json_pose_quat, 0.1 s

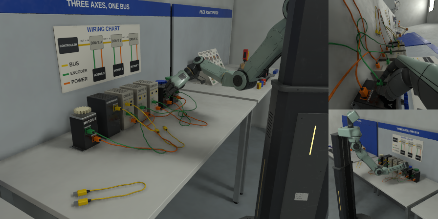R 482 543 98, 27 61 -74, -90 44 3, 4, tips 21 40 148, 25 73 150, 8 54 76, -13 52 67. Base. Camera -1031 438 521, 94 8 -32, 9 -100 0
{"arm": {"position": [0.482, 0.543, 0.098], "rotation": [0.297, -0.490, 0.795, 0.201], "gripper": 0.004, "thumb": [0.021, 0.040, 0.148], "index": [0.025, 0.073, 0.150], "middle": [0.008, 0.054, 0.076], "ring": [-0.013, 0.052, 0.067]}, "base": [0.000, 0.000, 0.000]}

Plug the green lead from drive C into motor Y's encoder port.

{"arm": {"position": [0.487, 0.552, 0.097], "rotation": [0.292, -0.495, 0.792, 0.208], "gripper": 0.000, "thumb": [0.022, 0.068, 0.138], "index": [0.026, 0.043, 0.137]}, "base": [0.000, 0.000, 0.001]}
